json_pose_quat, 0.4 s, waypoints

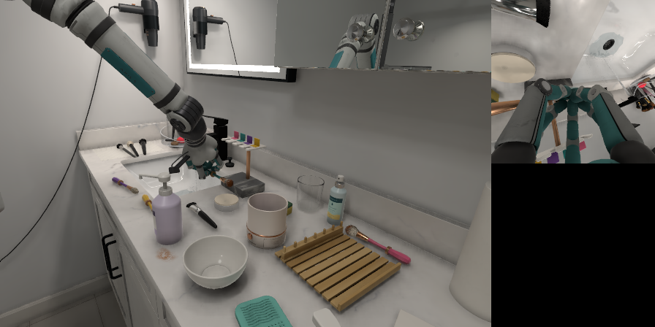R 566 -388 103, 61 7 -79, 76 21 61, 9, tips 0 -19 144, 7 -3 141, 8 11 141, -4 4 140, -20 -2 144. Base. Camera -173 -737 415, 90 27 -34, 29 -96 2
{"arm": {"position": [0.566, -0.388, 0.103], "rotation": [0.230, 0.586, 0.742, 0.231], "gripper": 0.009, "thumb": [0.000, -0.019, 0.144], "index": [0.007, -0.003, 0.141], "middle": [0.008, 0.011, 0.141], "ring": [-0.004, 0.004, 0.140], "little": [-0.020, -0.002, 0.144]}, "base": [0.000, 0.000, 0.000]}

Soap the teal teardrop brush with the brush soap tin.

{"arm": {"position": [0.579, -0.390, 0.103], "rotation": [0.229, 0.586, 0.742, 0.231], "gripper": 0.000, "thumb": [0.000, -0.013, 0.142], "index": [0.003, -0.001, 0.138], "middle": [0.007, 0.010, 0.140], "ring": [-0.001, 0.002, 0.139], "little": [-0.009, -0.003, 0.139]}}
